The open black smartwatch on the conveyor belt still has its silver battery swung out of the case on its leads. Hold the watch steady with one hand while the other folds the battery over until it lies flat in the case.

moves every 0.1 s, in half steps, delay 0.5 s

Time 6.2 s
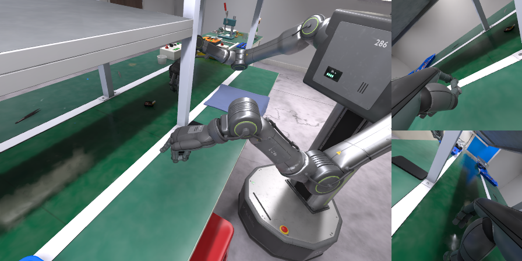C536 R489618495498600499448498415057t518516648i528590649m507592649r488548578l474547570e572589546 L503610361485599502595515473000t539407612i534374648m507452576r488455570l474455565e607604353

R435494453503474505500
R446496459502478504500
R455494464502480504500
R470496473502486504500
hold
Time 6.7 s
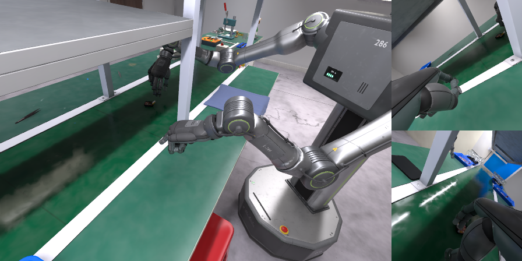C536 R467617481496600499474498403056t518518648i528592649m507593649r488548579l474547571e551579521 L502610365483598503593517469000t539407612i534374648m507452576r488455570l474455565e607604354

R497496495502496501500
hold
hold
hold
hold
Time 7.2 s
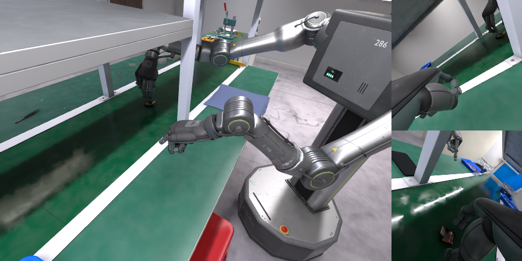C536 R456617474495600499489498401056t518519648i528592649m507593649r488548579l474547571e541566507 L502610365483598503593518469000t539407612i534374648m507452576r488455570l474455565e607604354

L503498500
R507496498
R510494498 L506496499
hold
hold
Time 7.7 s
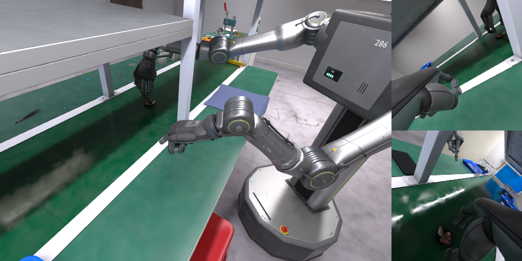C536 R456617474495600499490499400056t518519648i528592649m507593649r488548579l474547571e540565506 L502610365483598503593518469000t539407612i534374648m507452576r488455570l474455565e607604354

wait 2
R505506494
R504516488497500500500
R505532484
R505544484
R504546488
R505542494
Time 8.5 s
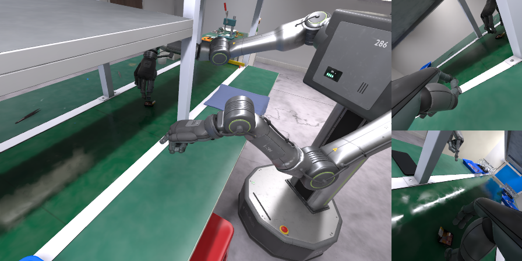C536 R456617473495600499490499400056t518519648i528592649m507593649r488548579l474547571e541566507 L502610365483598503593518469000t539407612i534374648m507452576r488455570l474455565e607604354

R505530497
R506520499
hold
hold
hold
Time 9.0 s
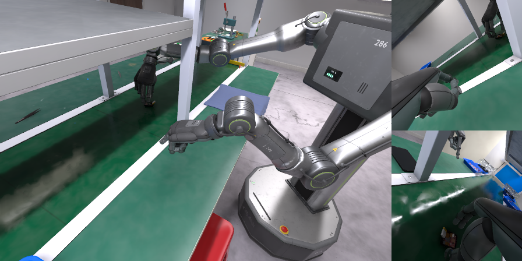C536 R456625471495600498490498401056t518519648i528592649m507593649r488548579l474547571e541567503 L502610365483598503593518469000t539407612i534374648m507452576r488455570l474455565e607604354

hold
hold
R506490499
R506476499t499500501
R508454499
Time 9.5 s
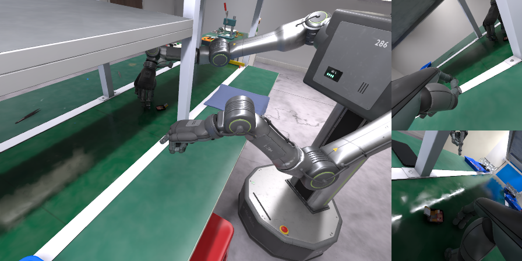C536 R456628471495600498490498401056t518519648i528592649m507593649r488548579l474547571e540566502 L502610365483598503593518469000t539407612i534374648m507452576r488455570l474455565e607604354

R513438497499496502500
R523444493499486502500
R534462486498474499500t500500499
R545482482500464497500
R552492477501458496500
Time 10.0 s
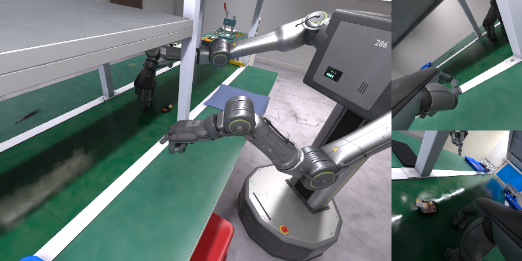C536 R456627471495600498490498401056t518519648i528592649m507593649r488548579l474547571e541567503 L502610365483598503593517469000t539407612i534374648m507452576r488455570l474455565e607604354

R554496477500456497500
R556498476500456497500
R557498477500456497500
R556500478501456496500
R550504479501458496500
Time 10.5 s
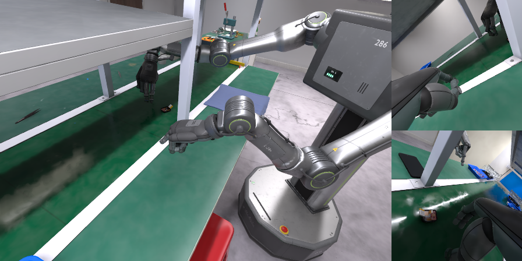C536 R461619469495600497505497400056t518519648i528592649m507593649r488548579l474547571e541568504 L502610365483598503593518469000t539407612i534374648m507452576r488455570l474455565e607604354

R544512481501464496500
R533524485501476498500
R519534492501486498500
R511540496
R507538498
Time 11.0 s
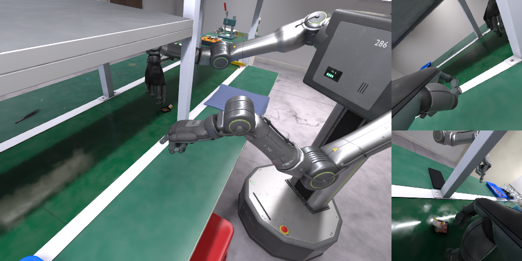C536 R472619464497600496536497407056t518519648i528592649m507593649r488548579l474547571e542570500 L502610365483598503593518469000t539407612i534374648m507452576r488455570l474455565e607604354

R506528499
R506518499
hold
hold
Rt500500501
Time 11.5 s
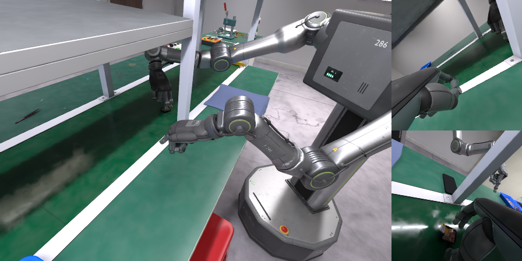C536 R477626462500600496549497413056t518519648i528592649m507593649r488548579l474547571e542571497 L502610365483598503593518469000t539407612i534374648m507452576r488455570l474455565e607604354

hold
hold
hold
R510502498498496499500
R517500495498490499500t500499500
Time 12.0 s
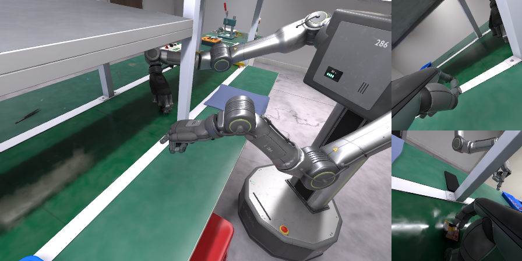C536 R477628462499600497549498413056t518519648i528592649m507593649r488548579l474547571e542571496 L502610365483598503593518469000t539407612i534374648m507452576r488455570l474455565e607604354

R523500493498486499500
R525500492498484499500
R521502494
R514504496
R510506498t501503500
R507506498498500499500t501504500
Ri500498500m500498500
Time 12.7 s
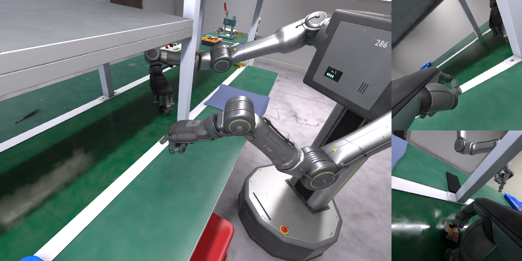C536 R478628461499600497554498416059t517516648i528592649m507593649r488548579l474547571e542572496 L502610365483598503593517469000t539407612i534374648m507452576r488455570l474455565e607604354

Rt501506500i500495500m500495500
Rm500495500
Ri500495500m500495500
Ri500495500m500495500
Rt501506500i500495500m500495500
Rt500501500i500495500m500495500
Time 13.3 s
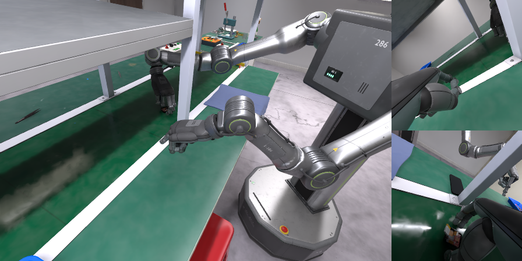C536 R479628461499600497557498418058t517516648i528591649m507592649r488548579l474547571e542573495 L502610365483598503593518469000t539407612i534374648m507452576r488455570l474455565e607604354

Ri500495500m500495500
Ri500495500m500495500
Ri500495500m500495500
Ri500495500m500495500
Ri500495500m500495500
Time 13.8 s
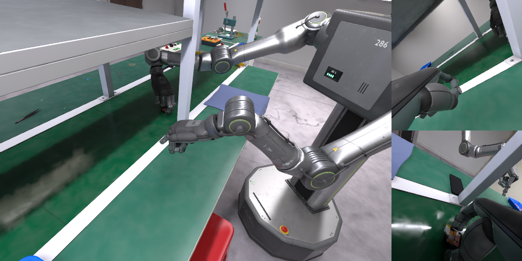C536 R479628461499600498557499418049t517516648i528583649m507583649r488548579l474547571e542573495 L502610365483598503593518469000t539407612i534374648m507452576r488455570l474455565e607604354

Ri500495500m500495500
Ri500495500m500495500
Ri500495500m500495500
Ri500494500m500494500
Rt501508499i500498499m500498499
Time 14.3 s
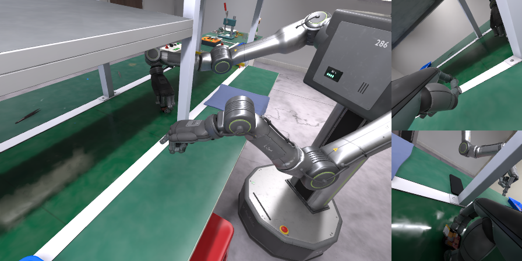C536 R479628461499600497557499418042t517515648i528575649m507575649r488548579l474547571e542573495 L502610365483598503593518469000t539407612i534374648m507452576r488455570l474455565e607604354

Rt501517498i499496498m500497497r500500498l501500498
Rt501525497i498494497m500494496r500500496l501500497
Rt502525496i498492497m499492496
R508502499t502525496i499491497m499491497r500500496l501500497
R510490498t502525496i499490497r500500497l501501497
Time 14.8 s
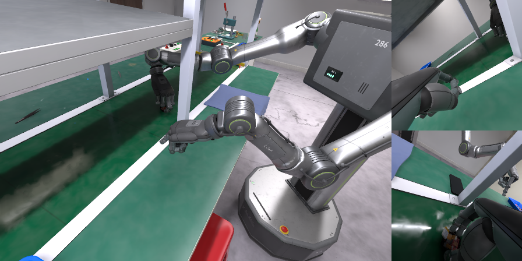C536 R480628461499600497557498418037t518515648i528569650m507569650r488548579l474547571e542573495 L502610365483598503593518469000t539407612i534374648m507452576r488455570l474455565e607604354

R508474496r500500497
R507460498m500490495r500501497l500500497
R504452501
R504464501t502523496i498489496m499489495r500501497l500500497
hold
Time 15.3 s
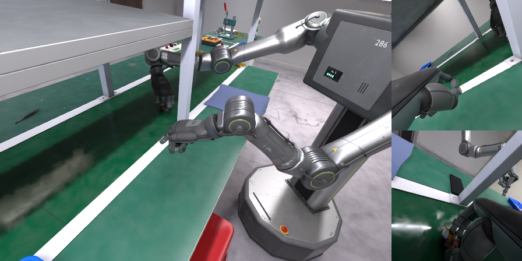C536 R480628461499600497557498418034t517518648i528569649m507570649r488548573l475547567e543573495 L502610365483598503593518469000t539407612i534374648m507452576r488455570l474455565e607604354

Rr500501497l500501498
R504496498
hold
Rr499502499l500501499
R504494495500502500500 L502498501500502500500
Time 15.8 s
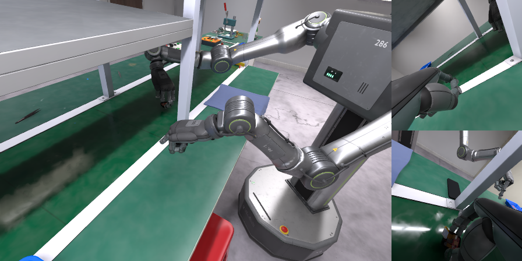C536 R480622461500600497557497418034t517518648i529569649m507570649r488549569l475548563e542572497 L502610365483598503593518469000t539407612i534374648m507452576r488455570l474455565e607604354

R500492490500506500500 L501498508
R496486476500516497500 L498498519500506503500
R490482461499526494500 L493498531501510506500
R486480447499534492500 L489500545499516507500
R481480438499540489500 L483502559500520510500
R479482434499542489500 L479504570500522510500
R477482433499544489500 L477506576500524510500
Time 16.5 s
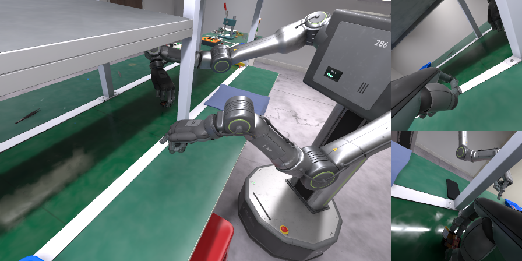C536 R480621460500600497555497417034t517518648i529569649m507570649r488551567l474549561e542572496 L502610366483598504593517468000t539407612i534374648m507452576r488455570l474455565e607604355

R477482433499544489500 L477506579500526510500
R477480433499544489500 L477508579500526513500
R477482433499544489500 L477508579500526513500
R477480433499544489500 L477508579500526513500
R476482434499542489500 L477506579501526511500
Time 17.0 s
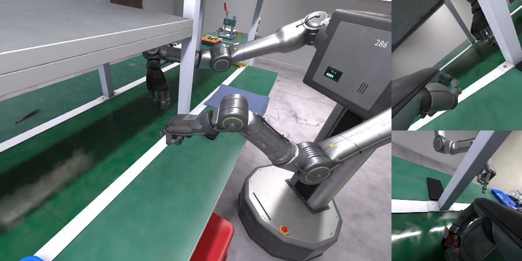C536 R476618449506600495532494405034t517518648i529569649m507570649r488551567l474549561e541569491 L498611377478597506587522457000t539407612i534374648m507452576r488455570l474455565e605603362

R479482437498540490500 L478506578501526511500
R483484445499534492500 L481508572501522511500
R487486459499528494500 L484506561500518510500
R493490474500518497500 L488504547499514507500
Rt503523496i497489496 L494502533501510506500
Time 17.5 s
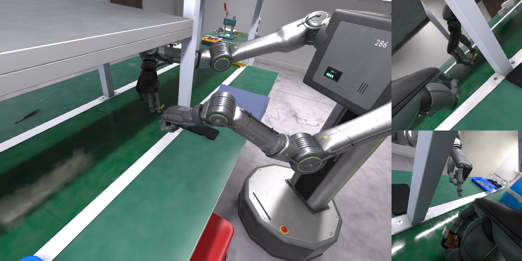C536 R470615435514599492500492400034t517518648i529569649m507570649r488551567l474549561e539566484 L493613394472596509576528441000t539407612i534374648m507452576r488455570l474455565e603600369

R505496494 L498500519
L500498510500502503500
hold
hold
hold
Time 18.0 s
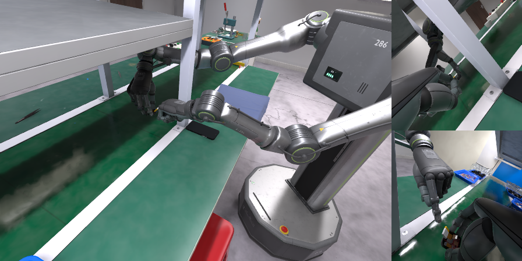C536 R466612425517598488478492403034t517518648i529569649m507570649r488551567l474549561e539565480 L488614408468594513565532431000t539407612i534374648m507452576r488455570l474455565e600597374

L497498497
L491500498502500501500
L483500499
L482500501
L485496503
L487490503
